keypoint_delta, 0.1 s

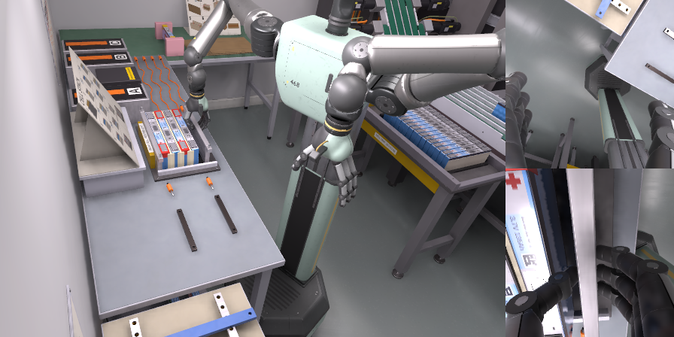R -131 928 1436, 4 100 3, 91 -4 42, 14, tips 0 -19 144, 23 13 146, 0 13 147, -23 12 146. L 236 573 703, 0 100 0, -75 0 66, 126, tips 0 76 145, 23 -74 147, 0 -74 147, -23 -74 147. Base. Camera 1039, 8 62 78, 99 -12 0

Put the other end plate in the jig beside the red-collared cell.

R500505499511499506487500495t500531483i500482492m500481491r500479489 L501500500499500500499500500 B500500500
